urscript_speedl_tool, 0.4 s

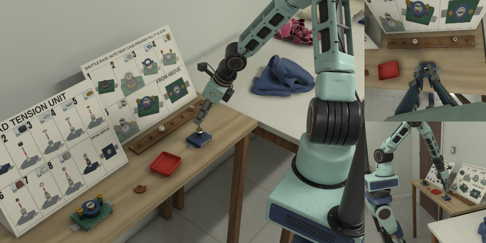R 58 936 1281, -35 92 17, 45 1 90, 12. Base. Camera 1035, 0 60 80, 100 0 0

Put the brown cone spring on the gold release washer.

speedl(in_tool([-0.020, 0.000, 0.046, 0.00, 0.00, 0.00]), a=5)
rq_move(255)
set_base([0.000, 0.000, 0.000])
